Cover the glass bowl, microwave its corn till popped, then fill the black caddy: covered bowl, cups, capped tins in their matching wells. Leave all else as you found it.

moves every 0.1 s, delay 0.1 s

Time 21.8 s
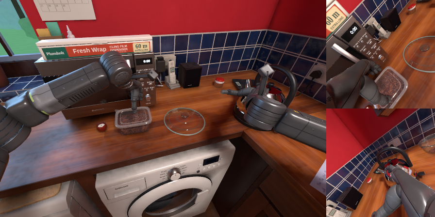C537 R577570372472531591596500529096t515464606i521630607m504630608r487631604l470623586e626566274 L474588371500600500492499400076t515499624i521408626m504408625r488407622l472406607e408558303 E500534

B522483569
B520483563
B519485558
B516487551
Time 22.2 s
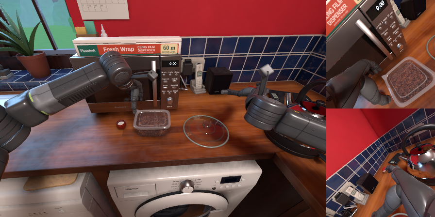C537 R577570372472531591596500529096t515464606i521630607m504630608r487631604l470623586e626566274 L474588370500600500492500400076t515499624i521408626m504408625r488407622l472406607e408558303 E500534

B514488545
B512490538
B509492529
B507495521
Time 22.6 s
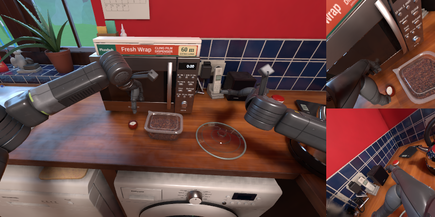C537 R577570372472531591596500529096t515464606i521630607m504630608r487631604l470623586e626566272 L474588370500600500492499400076t515499624i521408626m504408625r488407622l472406607e408558303 E500534

B504497513
hold
hold
hold
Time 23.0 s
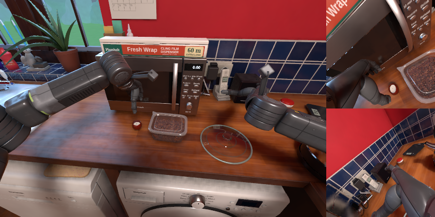C537 R577570372472531591596500529096t515464606i521630607m504630608r487631604l470623586e627566274 L474588370500600500492500400076t515499624i521408626m504408625r488407622l472406607e408558303 E500534

hold
hold
hold
hold
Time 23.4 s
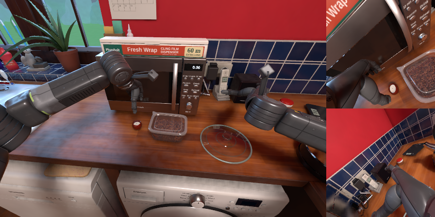C537 R577570372472531591596500529096t515464606i521630607m504630608r487631604l470623586e626566274 L475588371500600500492500400076t515499624i521408626m504408625r488407622l472406607e408558303 E500534

hold
L499501499
L497511499
L494524499
L492537498
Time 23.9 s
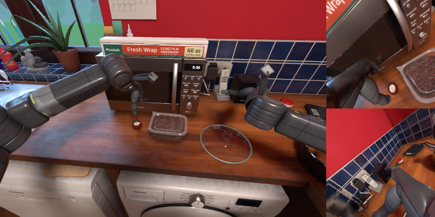C537 R577570372472531591596500529096t515464606i521630607m504630608r487631604l470623586e626566274 L474593371499600500492499400076t515499624i521408626m504408625r488407622l472406607e407560302 E500534

L491542498
L492537498500499500500
L494526499
L497512499
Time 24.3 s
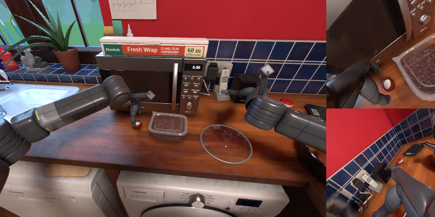C537 R577570372472531591596500529096t515464606i521630607m504630608r487631604l470623586e627566274 L471608370499600500492500400076t515499624i521408626m504408625r488407622l472406607e405568300 E500534

hold
hold
hold
L499509499e499501499
L498518499
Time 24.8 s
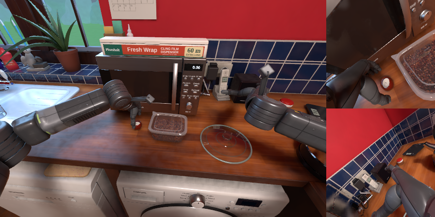C537 R577570372472531591596500529096t515464606i521630607m504630608r487631604l470623586e627566274 L471609370499600500492500400076t515499624i521408626m504408625r488407622l472406607e404569300 E500534

L498522499
L499518499
L499511499
hold
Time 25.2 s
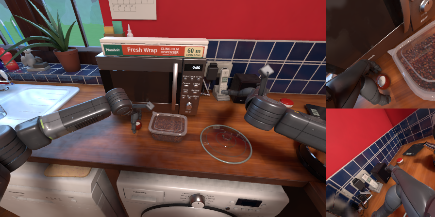C537 R577570372472531591596500529096t515464606i521630607m504630608r487631604l470623586e627567274 L470618370499600499492499400076t515499624i521408626m504408625r488407622l472406607e404573299 E500534

hold
hold
Lt500493500i500505500m500506500r500505500l500505502
Lt500488500i500511500m500511500r500511500l500511502
Lt500487500i500511500m500512500r500511500l501512501
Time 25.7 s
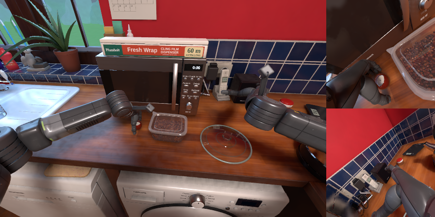C537 R577570372472531591596500529096t515464606i521630607m504630608r487631604l470623586e627567274 L470618370499600500492499400070t515496624i521410626m504411625r488409622l472408608e404573299 E500534

Lt500488500i500511500m500512500r500511500l500511500
Lt500490500i500512500m500512500r500512500l500510500
Lt500491500i500512500m500511500r500512500l500510500
Lt500496500i500502500m500505500r500505500l500505500
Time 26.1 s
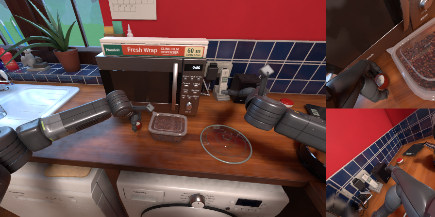C537 R577570372472531591596500529096t515464606i521630607m504630608r487631604l470623586e627567274 L470618370499600500492499400042t515482624i521425626m504426625r488424622l472424609e404573299 E500534

Lt500499500i500501500m500499500r500505500l500504500
Lt501492499i500503499m500499500
Lt501487498i500508499m500502499
Lt501486497i500508498
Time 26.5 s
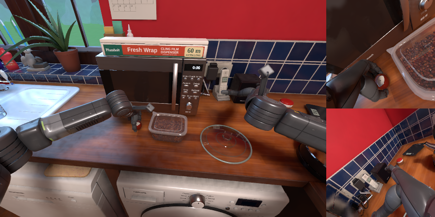C537 R577570372472531591596500529096t515464606i521630607m504630608r487631604l470623586e627567274 L470618370499600500492499400041t515482625i521425626m504427626r488431622l472429609e404573299 E500534

Li500510499m500506499r500502500l500502500
Lt500491499i499509499m500505499r500503500
Ll500502500
hold
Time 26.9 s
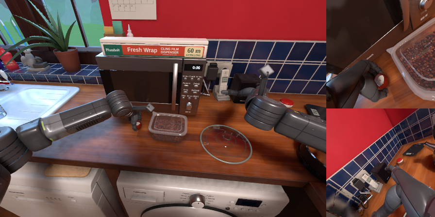C537 R577570372472531591596500529096t515464606i521630607m504630608r487631604l470623586e627567274 L470618370499600500492499400040t515481624i521426626m504428626r488433622l472431609e404573299 E500534

Lt501489498i500507498
L499494499
L497485500
L488480501
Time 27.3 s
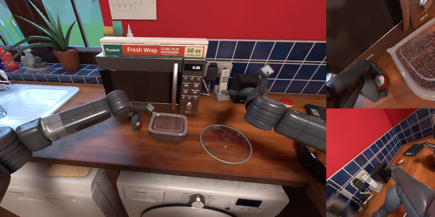C537 R577570372472531591596500529096t515464606i521630607m504630608r487631604l470623586e627567274 L470617370499600499492499400040t515482624i521426625m504428625r488434622l472432609e404572299 E500534

L474485502
L461492504t501487498i499508499
L454496505t501486498i499509499e477497484
L453498505t501484498m501504499e477496483
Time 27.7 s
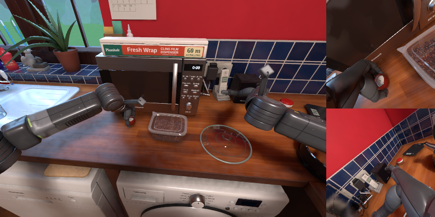C537 R577570372472531591596500529096t515464606i521630607m504630608r487631604l470623586e626567274 L459612372499600500492500400040t515482624i521426625m504428625r488434622l472432609e396570294 E500534

L453498506t501485497e478496482
L454499506i500510498e482498484
L454498506m500505498e484498485
L454499507e486499486
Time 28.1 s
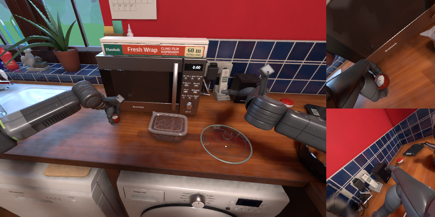C537 R577570372472531591596500529096t515464606i521630607m504630608r487631604l470623586e627566274 L440612375499600500492499400039t515481624i521426626m504428626r488434622l472432609e388568287 E500534

L455498510e491499491
L456499514e495499495
L458499519e500499500
L460499522e505499505
